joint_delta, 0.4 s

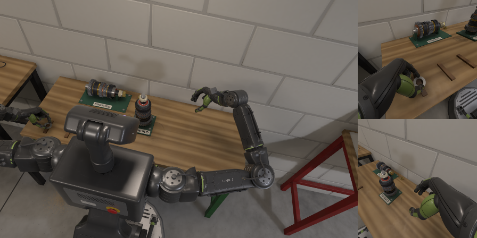R joints 85 72 -60 105 111 -69 23, 448 -240 1062, -16 48 -86, 93 36 2, 46, tips 15 17 124, 24 77 125, 6 77 126, -10 41 66, -21 39 60. L joints 80 106 -108 96 145 -44 -41, 311 470 809, -7 -52 -85, -99 11 1, 12, tips 16 -28 124, 17 -66 125, 6 -45 63, -10 -42 57, -22 -41 52. Torso joints 342. Base. Camera -280 -214 1895, 60 3 -80, 20 -97 12

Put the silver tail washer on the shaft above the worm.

R500500500500500500500501t500501500i500500500m500500500r500500499l500500499 L470527636582413466651488t500495498i500506498m500500500r500500500l500500499 B500500500
